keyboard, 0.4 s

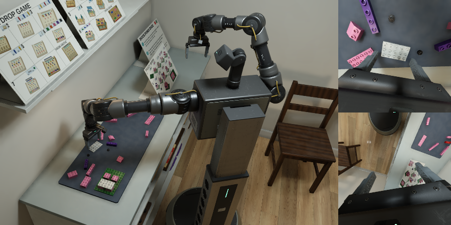R 225 968 1648, 0 100 0, -97 0 -22, 110. L -370 1417 1323, 0 100 0, -55 0 -83, 87. Base. Camera 2266, 4 66 75, 100 -6 0

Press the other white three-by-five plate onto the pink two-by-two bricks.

L> d1 f10
